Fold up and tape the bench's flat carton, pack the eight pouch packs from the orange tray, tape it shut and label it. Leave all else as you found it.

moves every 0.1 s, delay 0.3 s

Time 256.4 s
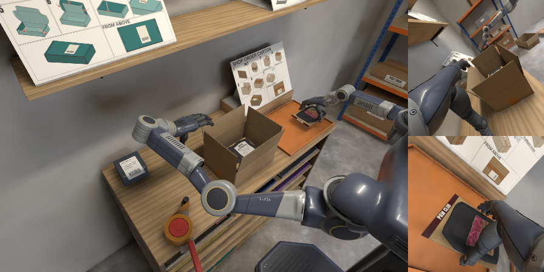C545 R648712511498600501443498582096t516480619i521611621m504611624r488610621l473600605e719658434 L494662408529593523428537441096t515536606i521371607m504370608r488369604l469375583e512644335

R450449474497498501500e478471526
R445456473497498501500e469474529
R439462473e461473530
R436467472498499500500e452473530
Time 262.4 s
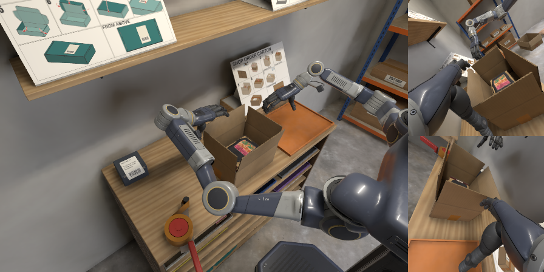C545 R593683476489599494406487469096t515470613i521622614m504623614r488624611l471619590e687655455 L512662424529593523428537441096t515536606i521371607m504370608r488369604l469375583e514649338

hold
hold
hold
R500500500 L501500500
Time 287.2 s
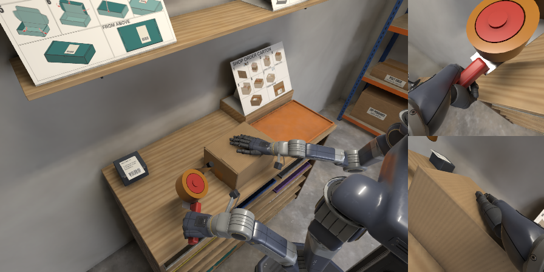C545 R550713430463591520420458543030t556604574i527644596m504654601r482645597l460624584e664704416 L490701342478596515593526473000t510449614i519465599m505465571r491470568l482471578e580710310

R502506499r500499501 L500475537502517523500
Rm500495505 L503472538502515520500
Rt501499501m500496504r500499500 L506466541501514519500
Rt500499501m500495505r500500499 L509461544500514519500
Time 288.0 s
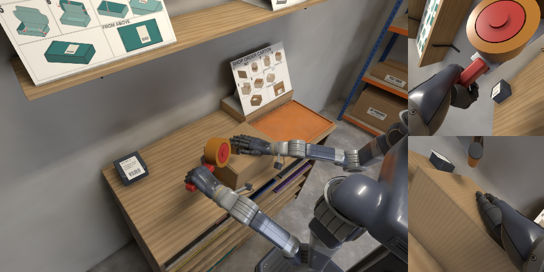C545 R550713430463591520420458543030t555603574i527644596m504654601r482645596l460624584e664704416 L489674380432562539529572436000t510449614i519465599m505465571r491470568l482471578e580710312

Rt502499501r500499502 L512458547499514519500
Rt496501502 L516461547498513519500
Rt499500501 L524467547495510517500
Rt498500501r500499501 L534474546492507515500
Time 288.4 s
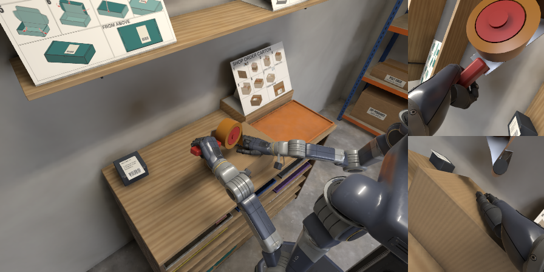C545 R550713430463591520420458543030t555604574i526644597m504654601r482645597l460624584e664704416 L493655401426542553491572431000t510449614i519465599m505465571r491470568l482471578e556703307

Rt497500501r501499501 L543480544491503514500
Rt498500501r501500500 L549484543490501513500
Rt499500501i500497504r501499501 L551486543489500512500
Rm501495506 L551486543489500512500
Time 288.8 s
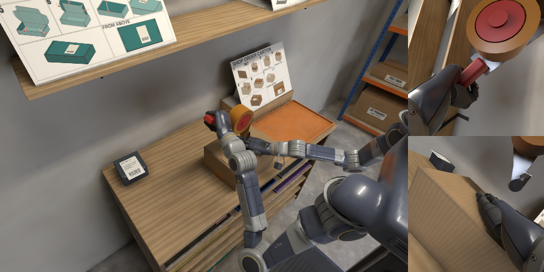C545 R550713430463591520420458543029t554604574i526643597m504654602r482645597l460624584e664704416 L507643422423529557466557425000t510449614i519465599m505465571r491470568l482471578e540695318

Rt498500501 L551487543489500512500
Ri501498503 L551487543488500512500e493463559
Ri501498502 L551487543488500512500e500459559
L551490543489500513500e510461556
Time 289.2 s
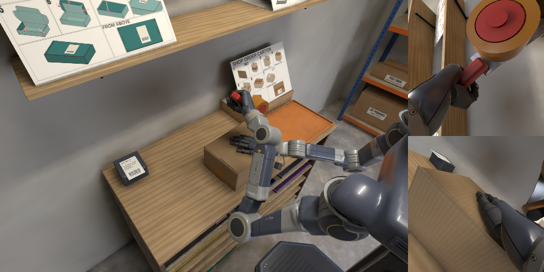C545 R550713430463591520420458543029t554604574i526644597m504654602r483645597l460624584e664704416 L528637441418523552457535417000t510449614i519465599m505465571r491470568l482471578e534685342

Rm501495505r500498501 L550502542489500512500e519470548
L548514540488501512500e525478540
Ri500497503 L545524538488501512500e528485533
Rr500500501 L539533533490501510500e528493525
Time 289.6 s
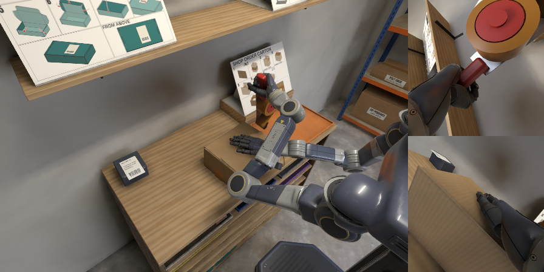C545 R550713430463591520420458543029t554604574i527644597m504654602r483645597l460624584e664704416 L547634458414515548453513413000t510449614i519465599m505465571r491470568l482471578e535672361

Rr500501500 L524547520493501506500e518509507
Rr500499501 L509553507496501503500e507520493
Rm500494506r500498502 L500535500e501516492
L498511498e499506496
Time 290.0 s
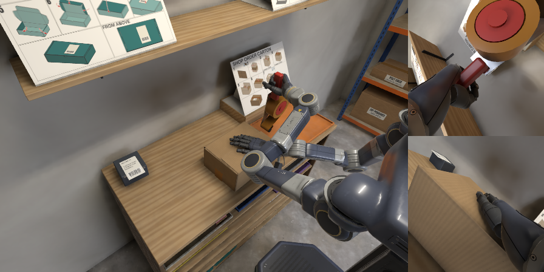C545 R550713431463591520420458543029t554604574i527644597m505654601r483645597l460624584e664703416 L566648475412507547453489412000t510449614i519465599m505465571r491470568l482471578e549666377

Rr500497503 Le499500499
hold
Rm500494506r500498503
Ri499497503
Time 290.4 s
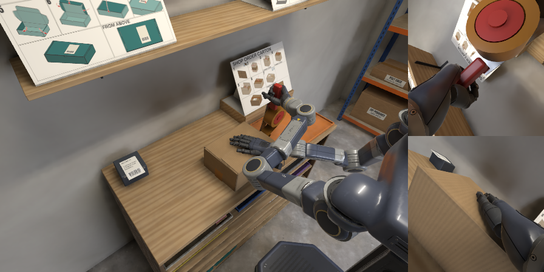C545 R550713431463591520420458543029t554604574i527643597m505653602r483644597l460624584e664703416 L566657475412506547453487413000t510449614i519465599m505465571r491470568l482471578e549670375

Rm500494507 L500499498500500498500
L499499498
Ri499497504
hold
hold
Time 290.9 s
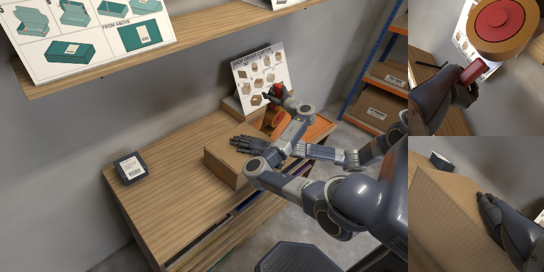C545 R550713431463591520420458543029t554604574i527643597m505653602r482645598l460624584e664703416 L566658475412507547452488413000t510449614i519465599m505465571r491470568l482471578e549670375

Rr500499502 L495499494
Ri500498503m500495506 L489499488500499499500
Rr500499501 L486499486
Ri500498502m500495505 L487499487
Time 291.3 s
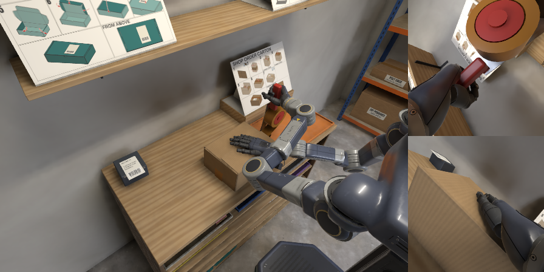C545 R550713430463591520420458543028t553604574i526643597m504653602r482644598l460624584e664703416 L566658475412507547452488413000t510449614i519465599m505465571r491470568l482471578e548671374

Rm500492507r499500500 L489499489500499499500
Ri500497503m500493506 L491498491500499499500
Ri500499501m500495505r500499501 L492492493
Rr501501498 L493485494500500500500
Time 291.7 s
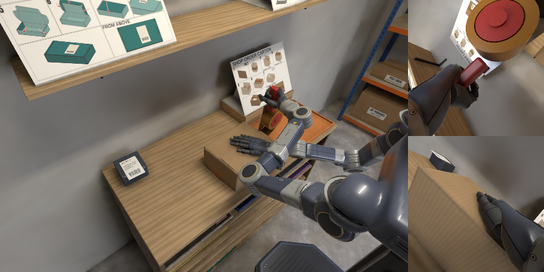C545 R550713430463591520420458543029t553604574i526643598m504653603r482645598l460624584e665704416 L561658470412507547453488413000t510449614i519465599m505465571r491470568l482471578e545673370

Rm500495505r501501498 L494479494500500499500
Ri500499500m500496505r501500500 L492475493500500499500
Ri500499500 L487478489502500496500
Ri500499499r500499501 L481484483505501493500e486503485
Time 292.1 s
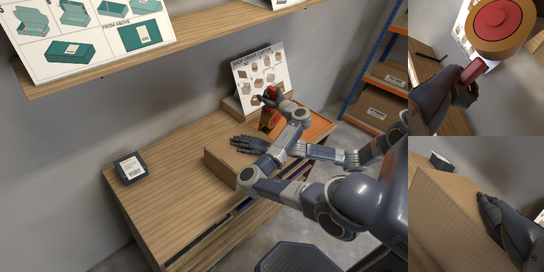C545 R550713430463591520420458543028t553604574i527643598m504653603r482645597l460624584e665703416 L558654467411509546454493412000t510448614i519465599m505465571r491470568l482472578e543673368

Ri500499499m500496504 L472494476509501488500e484516471
Ri500500498 L465502470513500485500e487528459
Ri500501497 L464509468513500484500
Ri500501496m500496504 L465514470513500485500
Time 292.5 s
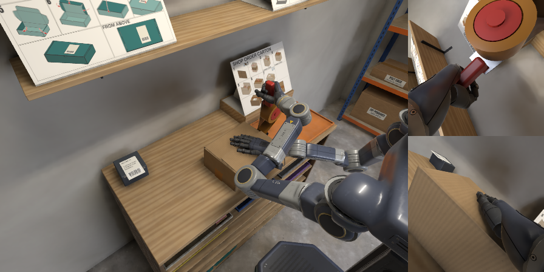C545 R550713430463591520420458543028t553604574i527643598m504653603r483645598l460624584e664703416 L553646462413514547453506412000t510448614i519465599m505465571r491470568l482472578e539676362

Ri501502495 L467519472512500485500
Ri501503493 L468519472511500487500
Ri501500500 L472515475508500491500
Ri500500501 L475510479504501496500
